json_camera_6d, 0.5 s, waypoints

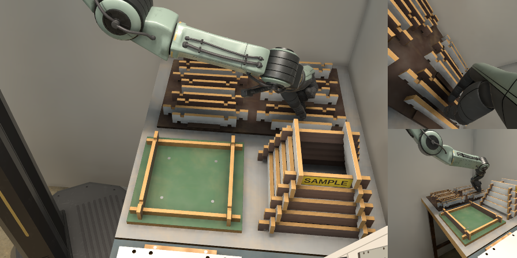R 287 -54 1081, 42 69 59, 23 -71 67, 1, tips 19 41 149, 21 71 150, 8 52 90, -14 49 79. Base. Camera 818, -2 -69 -73
{"arm": {"position": [0.287, -0.054, 1.081], "rotation": [-0.879, 0.146, 0.454, 0.227, -0.709, 0.668], "gripper": 0.001, "thumb": [0.019, 0.041, 0.149], "index": [0.021, 0.071, 0.150], "middle": [0.008, 0.052, 0.090], "ring": [-0.014, 0.049, 0.079]}, "base": [0.000, 0.000, 0.000]}

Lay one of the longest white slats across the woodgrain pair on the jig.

{"arm": {"position": [0.287, -0.042, 1.094], "rotation": [-0.879, 0.146, 0.454, 0.228, -0.709, 0.668], "gripper": 0.003, "thumb": [0.019, 0.042, 0.149], "index": [0.021, 0.071, 0.150], "middle": [0.008, 0.053, 0.089], "ring": [-0.014, 0.049, 0.079]}, "base": [0.000, 0.000, 0.000]}
